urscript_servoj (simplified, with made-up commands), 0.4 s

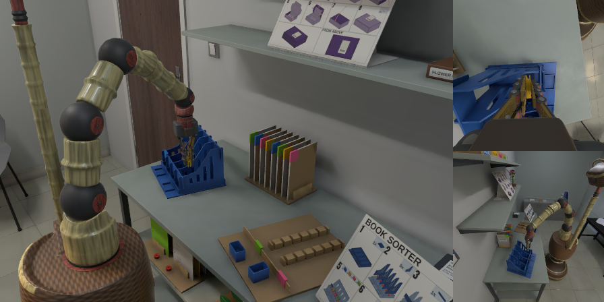R joints -38 11 29 88 0 51 132, 485 351 145, 1 0 -100, -100 7 -1, 9. Torso joints 120. Base. Camera -27 -1064 917, 40 81 -44, 90 -44 -1
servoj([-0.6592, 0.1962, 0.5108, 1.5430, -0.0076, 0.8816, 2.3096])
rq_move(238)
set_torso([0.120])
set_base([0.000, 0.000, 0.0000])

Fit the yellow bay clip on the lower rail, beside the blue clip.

servoj([-0.7968, 0.3293, 0.4676, 1.3977, 0.0012, 0.9350, 2.4328])
rq_move(255)
set_base([0.000, 0.000, -0.0001])
